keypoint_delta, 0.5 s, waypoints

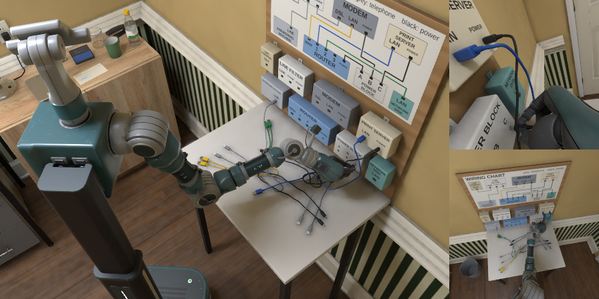R 344 1132 856, 76 53 38, 45 0 -89, 0, tips 11 39 124, 16 58 126, 6 45 63, -10 43 56, -22 42 51. Base. Camera 1248, -6 76 65, 100 8 0

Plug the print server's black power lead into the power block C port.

R503498506499498501500498501t507529486i506468484m500500500r500500500l500500500 B500500500
